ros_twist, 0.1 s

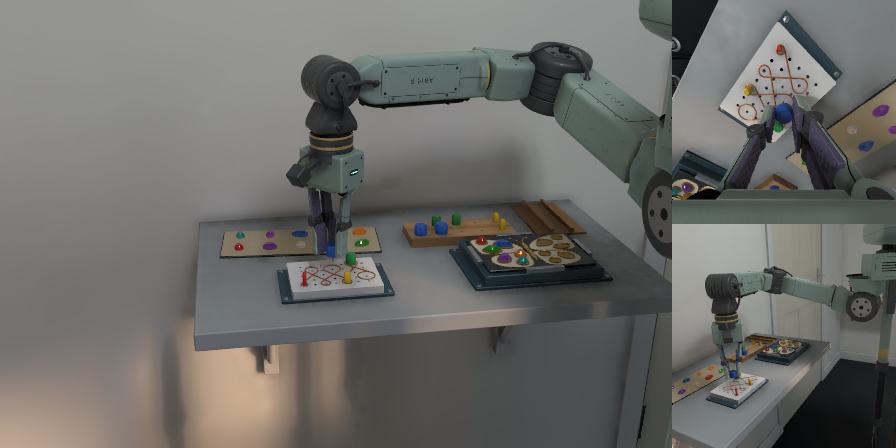R 642 278 63, 0 0 -100, 94 34 0, 20. Camera -326 804 537, 81 -45 -37, -48 -87 -1

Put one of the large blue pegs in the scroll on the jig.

twist: {linear: {x: -0.006, y: 0.000, z: -0.028}, angular: {x: 0.00, y: 0.00, z: 0.00}}
gripper: {position: 0.014}
